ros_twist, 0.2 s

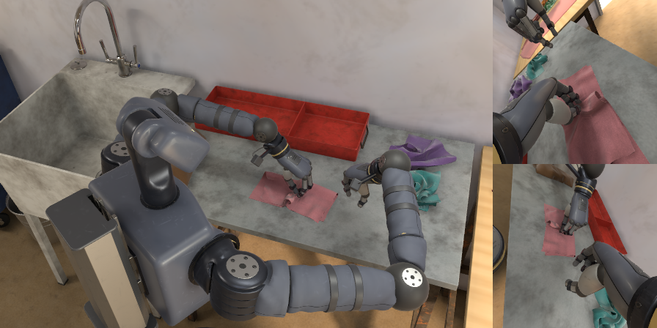R 558 -98 100, 0 -1 -100, 14 99 -1, 19, tips 15 23 124, 15 71 125, 6 43 74, -9 40 66, -21 39 60. L 513 83 19, 0 0 -100, -43 90 0, 0, tips 17 -46 122, 24 -57 124, 5 -54 123, -10 -43 56, -22 -42 51. Base. Camera -229 -694 1141, 43 59 -68, 77 -63 -6

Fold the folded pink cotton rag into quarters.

right_twist: {linear: {x: 0.000, y: 0.000, z: 0.000}, angular: {x: 0.00, y: 0.00, z: 0.00}}
right_gripper: {position: 0.019}
right_thumb: {thumb_x: 0.000, thumb_y: 0.000, thumb_z: 0.000}
right_index: {index_x: 0.000, index_y: 0.000, index_z: 0.000}
right_middle: {middle_x: 0.000, middle_y: 0.000, middle_z: 0.000}
right_ring: {ring_x: 0.000, ring_y: 0.000, ring_z: 0.000}
right_little: {little_x: 0.000, little_y: 0.000, little_z: 0.000}
left_twist: {linear: {x: 0.000, y: -0.001, z: -0.006}, angular: {x: 0.00, y: 0.00, z: 0.00}}
left_gripper: {position: 0.000}
left_thumb: {thumb_x: 0.000, thumb_y: 0.000, thumb_z: 0.000}
left_index: {index_x: 0.000, index_y: 0.000, index_z: 0.000}
left_middle: {middle_x: 0.000, middle_y: 0.000, middle_z: 0.000}
left_ring: {ring_x: 0.000, ring_y: 0.000, ring_z: 0.000}
left_little: {little_x: 0.000, little_y: 0.000, little_z: 0.000}
cmd_vel: {linear: {x: 0.000, y: 0.000}, angular: {z: 0.00}}
